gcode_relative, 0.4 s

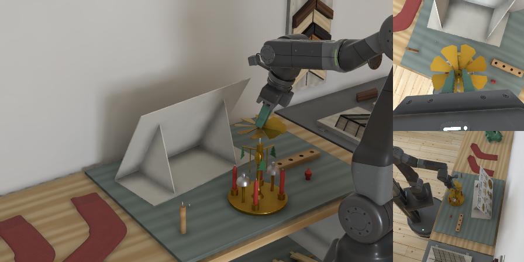R 400 -169 1081, 34 -1 -94, -3 -100 0, 16. Camera -128 1289 1806, 40 -80 -44, -90 -44 -1

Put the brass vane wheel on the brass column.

G91 G1 X-0.1 Y-0.1 Z-8.6 A0.0 B0.0 C0.0 S0.4
